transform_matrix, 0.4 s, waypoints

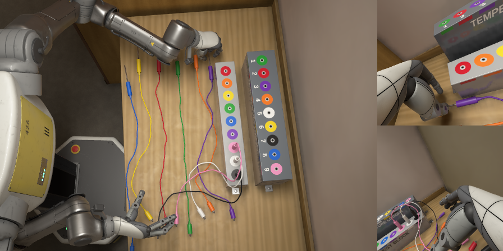R 407 -112 213, 54 67 -51, 78 -63 0, 104, tips 9 -10 133, 25 112 135, 7 113 135, -11 113 131. L 569 443 77, 3 -6 -100, -93 -37 0, 12, tips 15 -31 134, 16 -71 136, 7 -47 80, -11 -43 71. Base. Camera 512 -169 1460, -1 24 -97, 100 2 -1
right matrix: 0.316 0.778 0.543 0.407 0.394 -0.628 0.671 -0.112 0.863 0.001 -0.505 0.213; gripper: 0.104; thumb: 0.009 -0.010 0.133; index: 0.025 0.112 0.135; middle: 0.007 0.113 0.135; ring: -0.011 0.113 0.131
left matrix: 0.372 -0.928 0.027 0.569 -0.926 -0.373 -0.060 0.443 0.066 -0.002 -0.998 0.077; gripper: 0.012; thumb: 0.015 -0.031 0.134; index: 0.016 -0.071 0.136; middle: 0.007 -0.047 0.080; ring: -0.011 -0.043 0.071
base: 0.000 0.000 0.000

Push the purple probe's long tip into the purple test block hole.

right matrix: 0.317 0.778 0.543 0.407 0.392 -0.628 0.672 -0.112 0.863 0.000 -0.504 0.213
left matrix: 0.364 -0.932 0.013 0.571 -0.931 -0.364 -0.031 0.440 0.033 -0.001 -0.999 0.054
